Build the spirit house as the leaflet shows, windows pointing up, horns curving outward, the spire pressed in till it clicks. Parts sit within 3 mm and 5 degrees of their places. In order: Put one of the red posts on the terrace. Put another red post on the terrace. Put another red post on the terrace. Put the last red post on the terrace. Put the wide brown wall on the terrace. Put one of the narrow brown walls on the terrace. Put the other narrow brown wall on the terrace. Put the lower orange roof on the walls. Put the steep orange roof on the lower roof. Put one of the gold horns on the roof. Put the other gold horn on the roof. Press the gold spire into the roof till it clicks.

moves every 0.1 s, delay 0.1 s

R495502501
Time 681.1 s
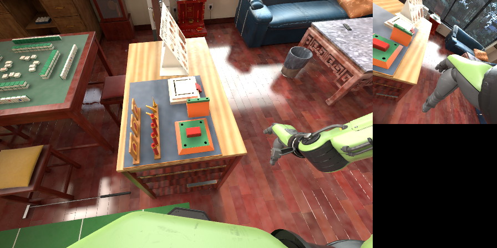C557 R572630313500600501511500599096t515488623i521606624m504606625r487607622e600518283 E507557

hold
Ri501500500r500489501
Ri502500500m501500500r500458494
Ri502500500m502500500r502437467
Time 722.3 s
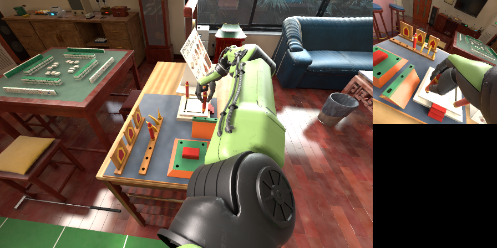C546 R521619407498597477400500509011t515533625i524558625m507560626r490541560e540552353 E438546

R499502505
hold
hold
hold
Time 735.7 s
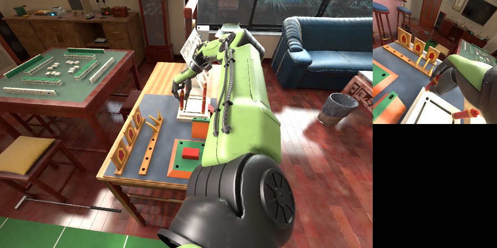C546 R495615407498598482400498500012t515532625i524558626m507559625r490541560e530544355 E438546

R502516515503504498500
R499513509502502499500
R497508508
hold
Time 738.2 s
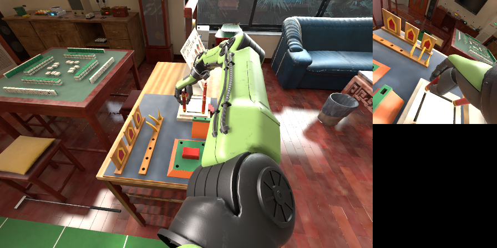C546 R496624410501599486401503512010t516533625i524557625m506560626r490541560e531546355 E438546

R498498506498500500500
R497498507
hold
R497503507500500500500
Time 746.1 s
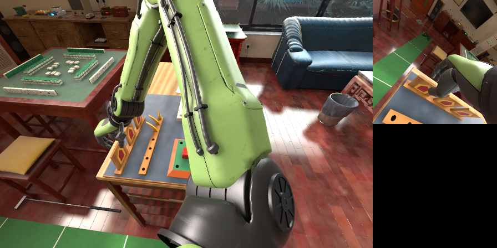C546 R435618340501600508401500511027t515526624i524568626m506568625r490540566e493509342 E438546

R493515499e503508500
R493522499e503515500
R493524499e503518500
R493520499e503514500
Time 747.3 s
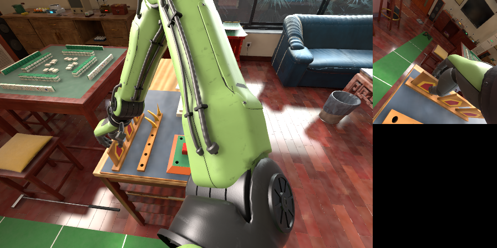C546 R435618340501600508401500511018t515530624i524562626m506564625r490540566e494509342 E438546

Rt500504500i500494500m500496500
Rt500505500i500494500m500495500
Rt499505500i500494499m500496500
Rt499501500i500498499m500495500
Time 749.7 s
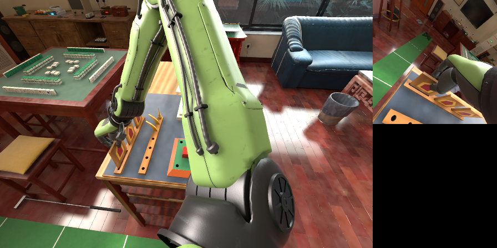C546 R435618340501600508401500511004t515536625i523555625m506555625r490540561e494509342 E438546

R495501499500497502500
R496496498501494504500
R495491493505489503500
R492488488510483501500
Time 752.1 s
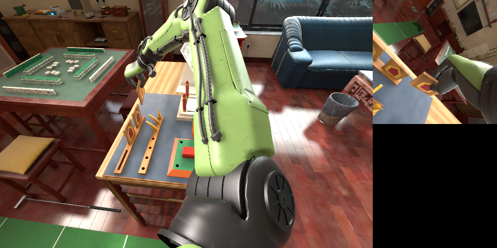C546 R447603415499594533400497504004t515536625i523554625m506555625r490540561e508524352 E438546

R554514531490504499500
R555514525490503499500
R553514519491502500500
R548513514492502500500
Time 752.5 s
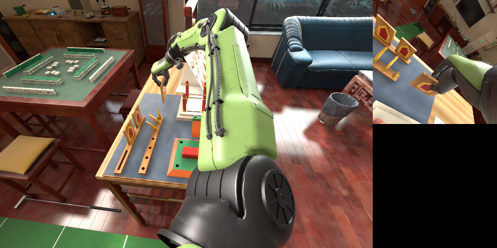C546 R476608424501599517400499509004t515536625i523554625m506555625r490540561e521536355 E438546

R537512511494501500500
R527511509496500499500
R518510507497500499500
R512509507
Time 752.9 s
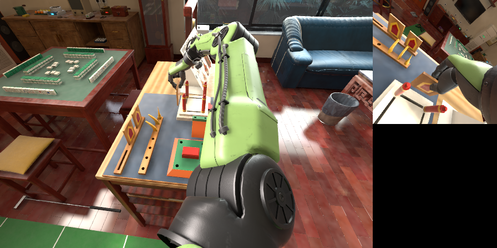C546 R489611424501599510401500510004t515536625i523554625m506555625r490540561e526540356 E438546

R505506508
R500504508
hold
hold
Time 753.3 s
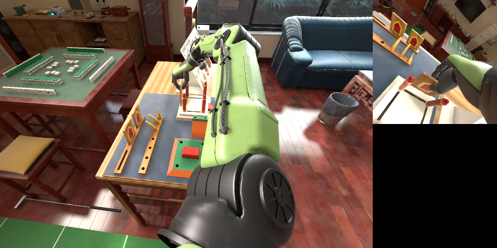C546 R492612424501600510401500511004t515536625i523554625m506555625r490540561e528542356 E438546

hold
hold
R504506507499500500500
R510509506499501500500
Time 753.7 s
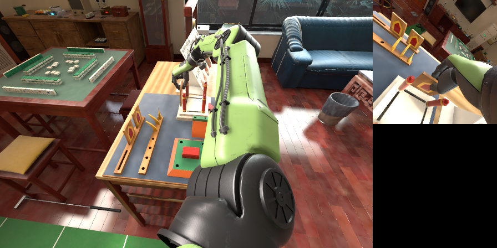C546 R492612424501600509401500511004t515536625i523554625m506555625r490540561e527542356 E438546

R510510506499501500500
R506508507499501500500
R503506507499501499500
R501505507499502499500
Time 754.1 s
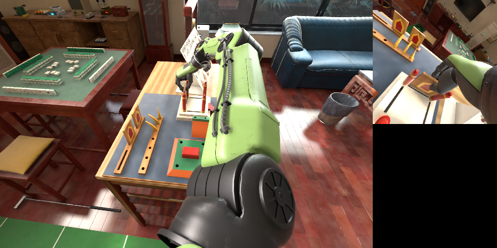C546 R497614424502600508401501512004t515536625i523554625m506555625r490540561e530544355 E438546

hold
hold
R498503507
hold
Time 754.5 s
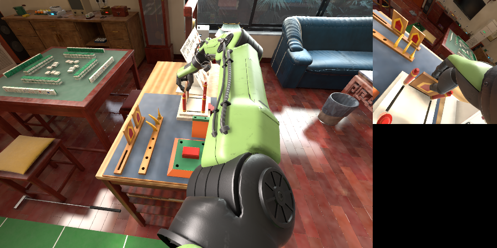C546 R498614424502600507401501514004t515536625i523554625m506555625r490540561e530544355 E438546

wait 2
R498503507499500500500
hold
R498505506
R497508506500500500500
R498509506
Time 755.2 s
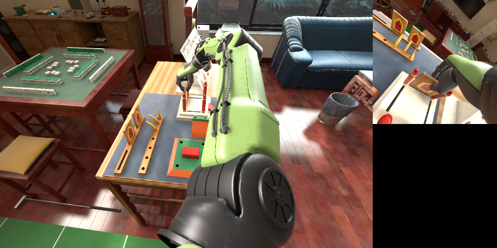C546 R498615424502600507401501514004t515536625i523554625m506555625r490540561e530544355 E438546

R498509507501500500500
R497508506
R497508506
R498508507
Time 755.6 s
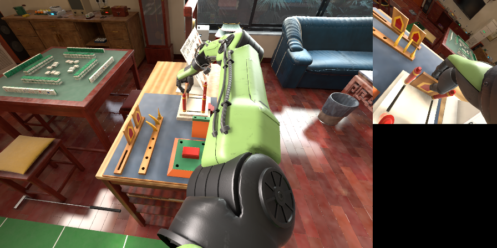C546 R497617424502600508401501514004t515536625i523554625m506555625r490540561e530544355 E438546

R498508507
R497506507500500500500
hold
hold
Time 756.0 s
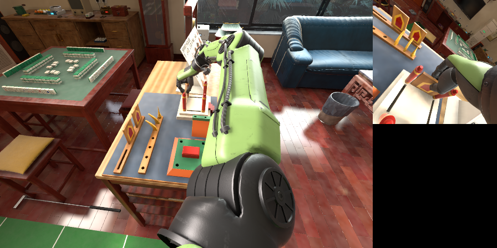C546 R497617424502600508401501514004t515536625i523554625m506555625r490540561e530544355 E438546

hold
R498504507
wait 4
Rt500502499i500499500m500499499
Rt499500500i500499500m500499500
Rt500498500i500501500m500502500
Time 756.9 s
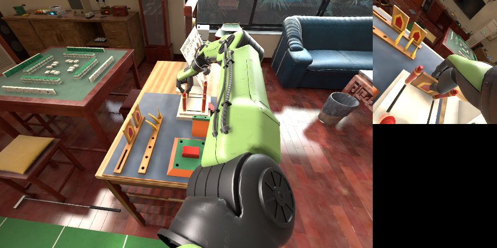C546 R497618424502600508401501514004t515536625i523555625m506555625r490540561e531544355 E438546

Rt500497500i500503500m500503500
Rt500496500i500505500m500505500
Rt500495500i500508500m500507500r500500501
Rr500500503
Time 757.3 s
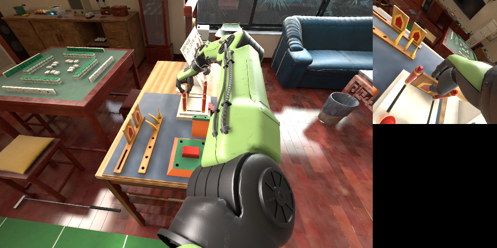C546 R497618424502600508401501514010t514533625i524557625m506558625r490540561e531544355 E438546

Rt501499500r500500504
hold
Rr500500502
R498498507
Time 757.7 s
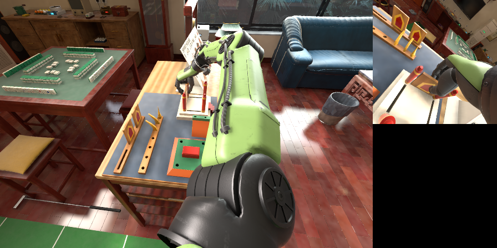C546 R497618424502600508401501514019t515530625i524563625m506564625r490540565e531544355 E438546

R498488507498499501500r500500501
R497481506496498502500
R496479505496497502500
R489482503498496504500
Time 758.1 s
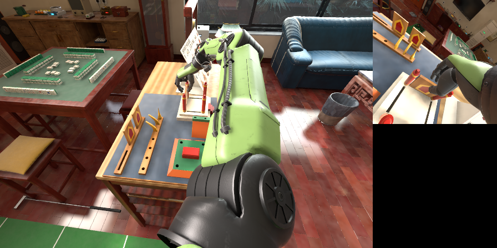C546 R497613423500600505401500513019t515530625i524564625m506564625r490540566e530544355 E438546

R477491499500495507500
R463501495503495509500
R450506493506495509500
R441508490508496508500
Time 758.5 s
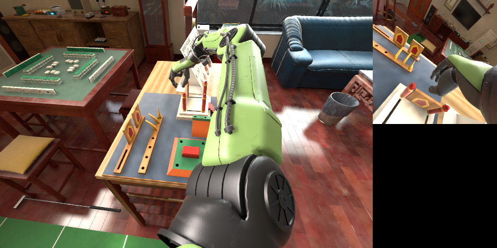C546 R486607419489599506401489505019t515530625i524564625m506564625r490540566e531540355 E438546

R436509487510498506500
R435509483511499504500
R438509480512501502500
R443510478513502501500
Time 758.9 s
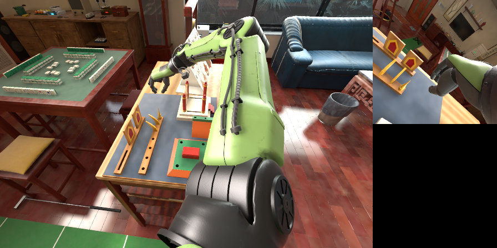C546 R461609410482596520402481500019t515530625i524564625m506564625r490540566e530535354 E438546

R449510477513503499500
R458512476512504497500
R466515476512505496500
R474518480510505496500
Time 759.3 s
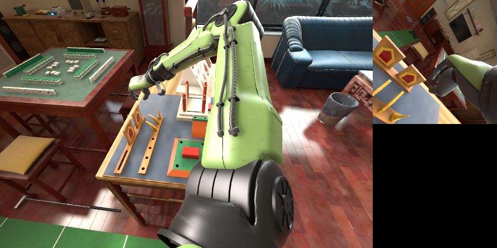C546 R446611399485592537401483501019t515530625i524564625m506564625r490540566e524529353 E438546

R482520486507504495500
R488524494503503494500
R492529500500503493500
R493530502499503493500
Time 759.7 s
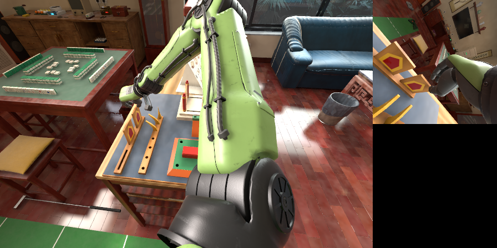C546 R441616392496588547401492507019t515530625i524564625m506564625r490540566e509524352 E438546

R494526502499503495500
R495519503500502497500
hold
hold
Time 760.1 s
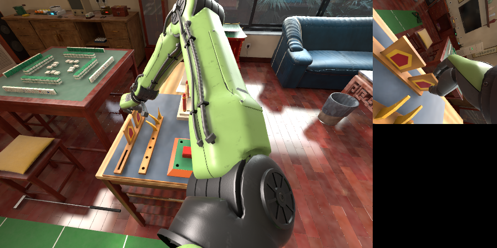C546 R440623392504588547401499510019t515530625i524564625m506564625r490540566e502525352 E438546

hold
hold
hold
Rt500506500i500495500m500495500
hold
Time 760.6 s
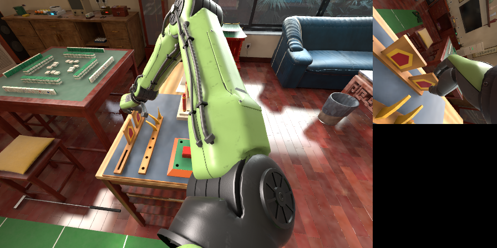C546 R440623392503588547401499510018t515530625i524563625m506564625r490540566e502525352 E438546

Rt500506500i500495500m500495500
Rt500506500i500494500m500495500
Rt500505500i500495500m500495500
Ri500494500m500495500
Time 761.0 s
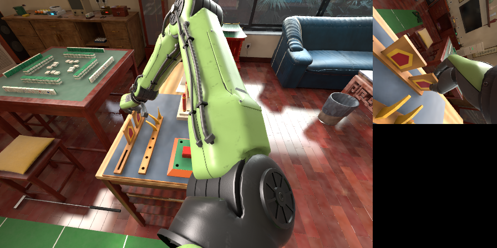C546 R440623392503588547401498510006t515537625i524558626m506558625r490540566e502525352 E438546

Rt500505498i500498499m500499499
Rt500507497i499498498r500500498
Rr500500497
Rt500506498m500498499
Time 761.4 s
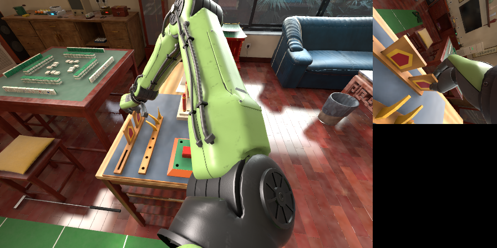C546 R440623392503588547401498510004t515538625i524556626m506557625r490540565e502525352 E438546

R497503503500499501500t501505499r500500497
R498496503500498503500
R499486504500496507500
R500476505502495511500
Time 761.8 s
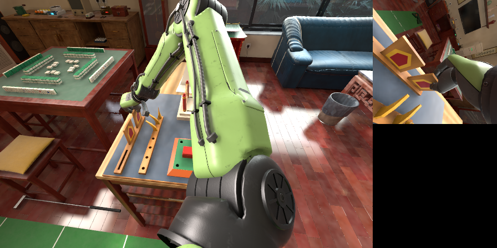C546 R441621392501588547400496509004t515538625i524557625m507557625r490540562e506524352 E438546

R498466510505495516500
R494456518510497520500
R491452527513500522500
R492452535515505521500
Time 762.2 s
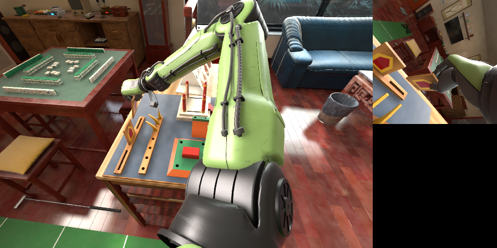C546 R442601397475580555405470501004t515538625i524557625m507557625r490540561e537536352 E438546

R496454541516510519500
R501457546515514516500
R508461550512518514500
R514466552509521512500
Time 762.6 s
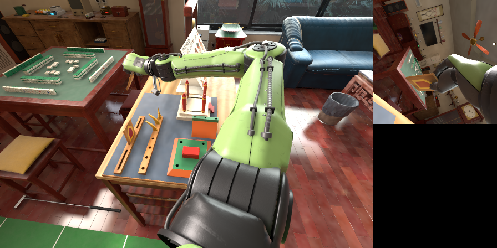C546 R446578413467558574417445505004t515538625i524557625m507557626r490540561e547555351 E438546

R521473553506524510500
R528480554503526508500
R534490552499527507500
R538501549496528506500
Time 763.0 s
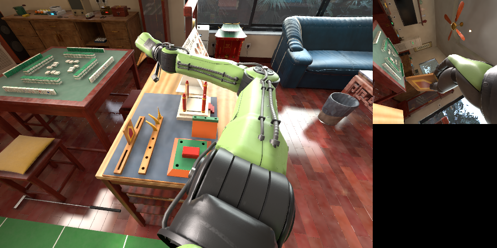C546 R459568431485549586429434525004t515538625i524557625m507557626r490540561e546565350 E438546

R539511546492529505500
R539519544488529504500
R540526538484528503500
R543535529481527501500
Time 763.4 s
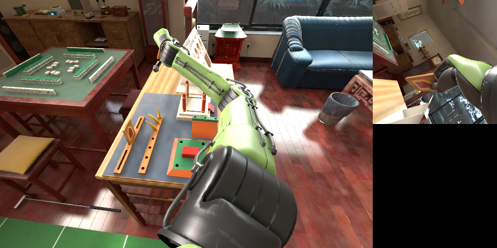C546 R478573449515559579451435558004t515538625i524557625m507557626r490540561e533581351 E438546

R543542519478526501500
R540548510476524501500
R534550502475522500500
R529548495476520500500
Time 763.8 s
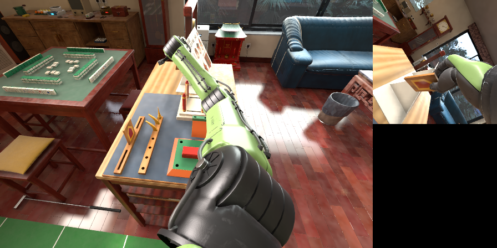C546 R501593454538583541483463591004t515538625i524557625m507557626r490540561e520581353 E438546

R523541491478517500500
R515532490482513499500
R506523491487509499500
R498514493492506498500m499497498r500501499
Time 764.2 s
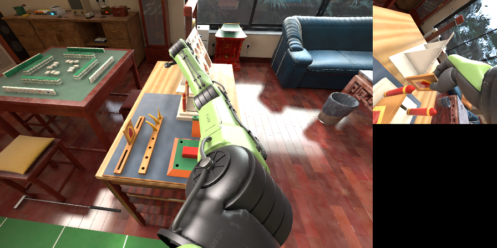C546 R512609446543590505504492600004t515538625i524557625m507557626r490540561e515581353 E438546

R494507498496503498500
R494503504
hold
hold
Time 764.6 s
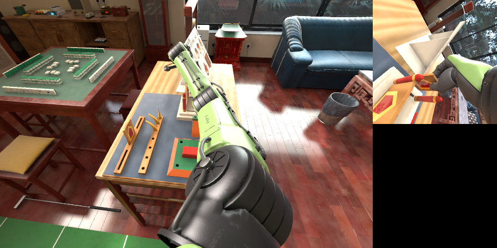C546 R512612442545589499508497600004t515538625i524557625m506556625r490541560e516582353 E438546

hold
hold
R492502503498501499500
R491504498496502498500
R490505498496502498500
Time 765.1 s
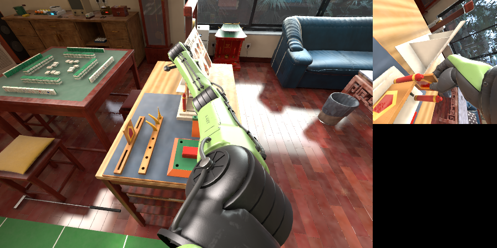C546 R512612441545589498509498600004t515538625i524557625m506556625r490541560e516582353 E438546

R491503500497502499500
R492502503498501498500
R492502505
hold
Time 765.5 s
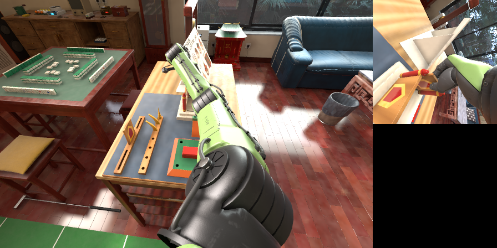C546 R511613437547588493511502599004t515538625i524557625m506556625r490541560e516583352 E438546

R493501508500500499500
R493500508
hold
hold
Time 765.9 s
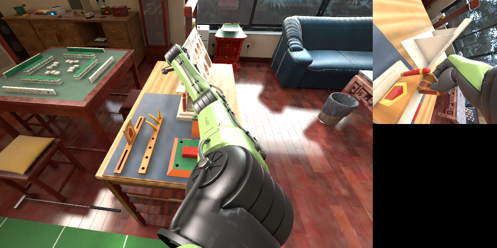C546 R511614437548587493510502599004t515538625i524557625m506556625r490541560e516584352 E438546

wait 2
R492501509500500500500
R492503509
R493505509
R493506508t500506498i500498500m500498500
R493506508
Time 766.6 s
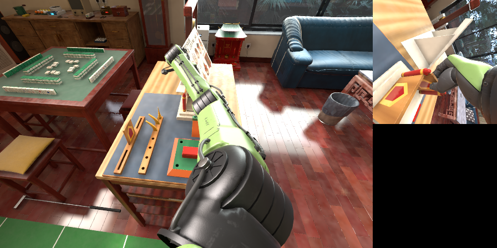C546 R511615437548588493510502599004t515538625i524557625m506556625r490541560e516584352 E438546

R493506508
R493505509
R493505509
R493505508
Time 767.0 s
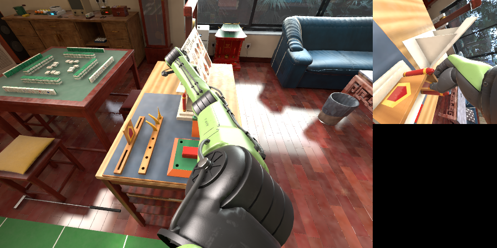C546 R511617437548588493510502599004t515538625i524557626m506557626r490541560e515585352 E438546

R493504508
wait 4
Rt500503499i500498499m500499499
Rt501500500i500499500m500499500
Rt500499500i500502500m500502500
Rt500497500i500503500m500503500
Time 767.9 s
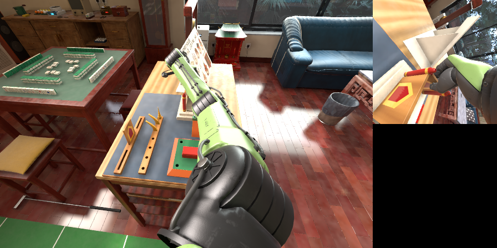C546 R511618437548588493510502599004t515537625i524557626m506557625r490541560e515585352 E438546

Rt500496500i500505500m500505500
Rt500493500i500507500m500506500r500500501
Ri500505500r500499503
Ri500502500r500499504
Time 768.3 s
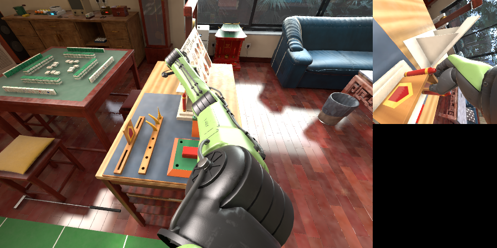C546 R511618437548588493510502599016t515532625i524563626m506563625r490541561e515585352 E438546

Rr500499504
hold
hold
Rr500500501
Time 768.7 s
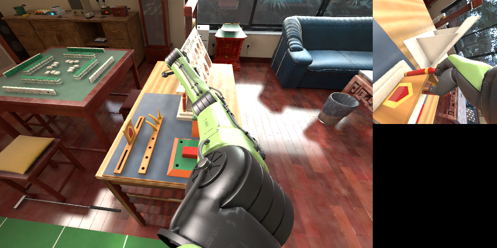C546 R511618437548588493510502599020t515530625i524564626m506564625r490540565e515585352 E438546

hold
hold
hold
hold
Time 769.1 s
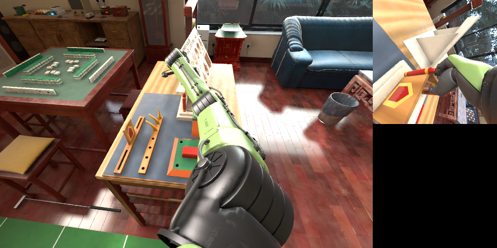C546 R511618437548588493510502599020t515529625i524564626m506564625r490540566e515585352 E438546

hold
R494498509e500492501
R494494509e500488501
R493493508e500488501
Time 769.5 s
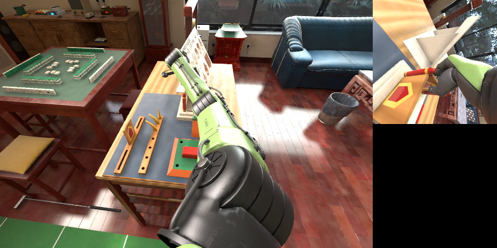C546 R511618437548588493510502599020t515529625i524564626m506564625r490540566e515585352 E438546

hold
hold
R493502509
hold
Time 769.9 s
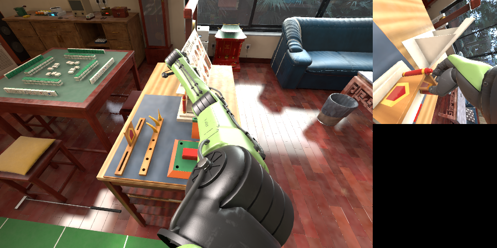C546 R511618437548588493510502599020t515529625i524564626m506564625r490540566e515585352 E438546

hold
hold
hold
hold
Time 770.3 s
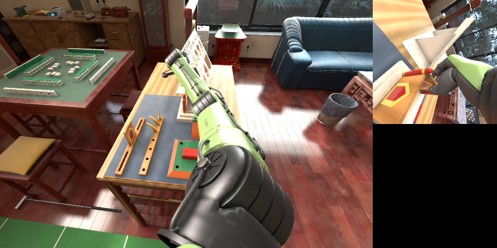C546 R511618437548588493510502599020t515529625i524564626m506564625r490540566e515585352 E438546

hold
hold
hold
hold
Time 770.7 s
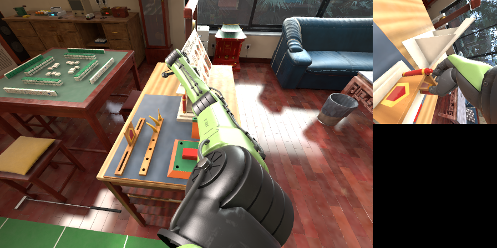C546 R511618437548588493510502599020t515529625i524564626m506564625r490540566e515585352 E438546

R493492509
R493483509
R491479512503499500500
R487480517508497501500
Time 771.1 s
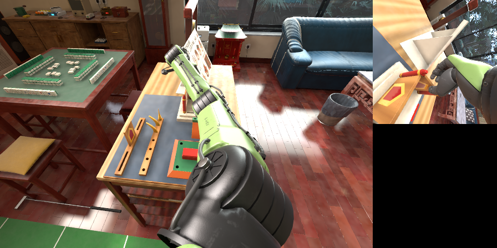C546 R511613437548588494510501600020t515529625i524564626m506564625r490540566e516584352 E438546

R480478524514493501500
R474474528519489502500
R466468528523486503500
R460463525526484504500
